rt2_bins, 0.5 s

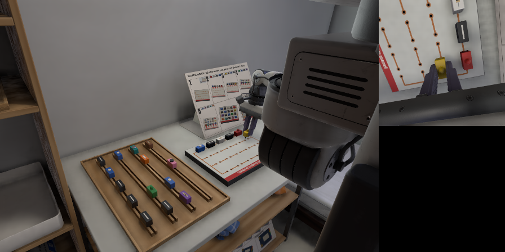R 625 -389 63, 0 20 -98, 100 0 0, 17. Base. Camera 96 345 522, 70 -56 -45, -61 -79 2

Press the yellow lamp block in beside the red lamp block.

0 128 128 122 128 128 128 255 128 128 128
